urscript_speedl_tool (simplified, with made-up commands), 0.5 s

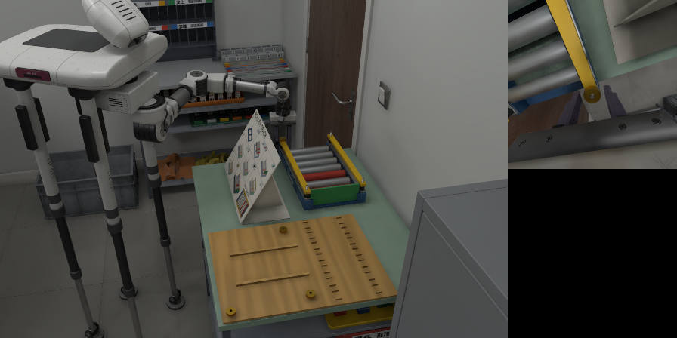R 108 1063 1905, 0 100 0, -100 0 -8, 42. Base. Camera 1169, -1 54 84, 100 2 0

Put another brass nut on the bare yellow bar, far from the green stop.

speedl(in_tool([0.060, -0.006, -0.096, 0.00, 0.00, -0.12]), a=5)
rq_move(158)
set_base([0.000, 0.000, 0.000])
